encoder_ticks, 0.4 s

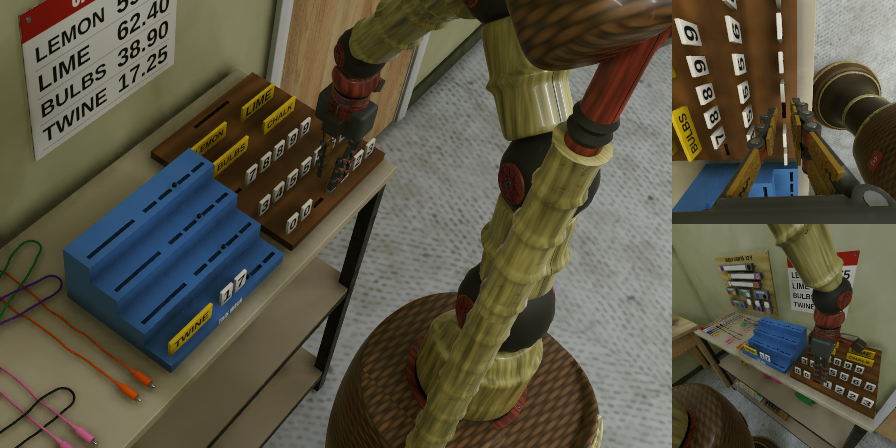R joints 18 8 34 105 2 32 -123, 484 -144 89, 1 1 -100, -97 -22 -1, 18. Torso joints 261. Camera -227 766 1302, 39 -52 -76, -66 -73 17
2256,2140,2432,3246,2067,2417,653,18,261

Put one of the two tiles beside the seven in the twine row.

2321,2192,2420,3184,2054,2437,598,18,262
